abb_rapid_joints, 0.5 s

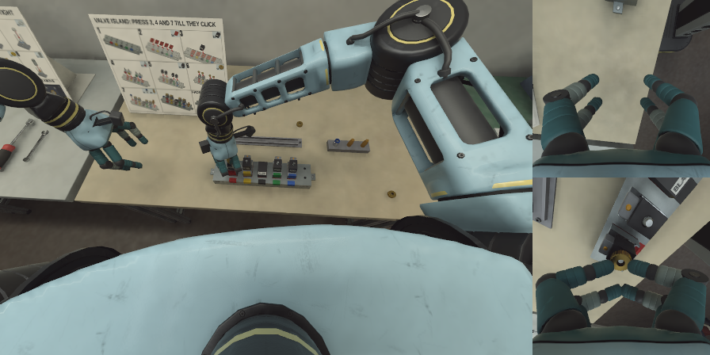R joints 99 2 -111 93 -78 61 63, 374 98 93, -5 14 -99, -92 -39 -1, 14, tips 19 -15 108, 19 15 108, -19 6 109, -19 -6 108. L joints 100 87 -100 119 101 -83 31, 387 322 166, 0 -22 -98, -100 2 0, 58, tips 19 37 131, 19 -37 131, -19 -36 131, -19 37 131. Torso joints 715. Base. Camera 111 -3 571, 39 -4 -92, -9 -100 0
T_ROB_R: MoveAbsJ [99.0,1.8,-111.2,92.6,-77.6,60.9,62.8], vmax, fine, tool0;
T_ROB_R: g_MoveTo 13.6;
T_ROB_R: Set_thumb [18.6,-15.2,107.6];
T_ROB_R: Set_index [18.6,14.6,107.6];
T_ROB_R: Set_middle [-18.6,6.2,108.5];
T_ROB_R: Set_ring [-18.6,-5.8,108.4];
T_ROB_L: MoveAbsJ [99.9,86.5,-100.5,119.3,100.7,-82.5,30.7], vmax, fine, tool0;
T_ROB_L: g_MoveTo 57.7;
T_ROB_L: Set_thumb [18.6,37.1,131.2];
T_ROB_L: Set_index [18.6,-36.8,131.3];
T_ROB_L: Set_middle [-18.6,-36.3,130.8];
T_ROB_L: Set_ring [-18.6,36.8,131.0];
Set_torso [715.4];
Set_base [0.0,0.0,0.0];

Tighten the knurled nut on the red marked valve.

T_ROB_R: MoveAbsJ [106.9,-1.9,-118.1,94.6,-80.3,54.5,131.3], vmax, fine, tool0;
T_ROB_R: g_MoveTo 0.0;
T_ROB_R: Set_thumb [18.6,-13.5,107.5];
T_ROB_R: Set_index [18.6,9.8,105.8];
T_ROB_R: Set_middle [-18.6,2.4,106.1];
T_ROB_R: Set_ring [-18.6,-2.1,106.1];
T_ROB_L: MoveAbsJ [100.0,86.5,-100.3,119.3,100.8,-82.7,30.8], vmax, fine, tool0;
T_ROB_L: g_MoveTo 58.1;
T_ROB_L: Set_thumb [18.6,36.7,131.1];
T_ROB_L: Set_index [18.6,-36.6,131.3];
T_ROB_L: Set_middle [-18.6,-36.2,130.7];
T_ROB_L: Set_ring [-18.6,37.1,131.1];
Set_torso [713.8];
Set_base [0.2,0.0,0.0];
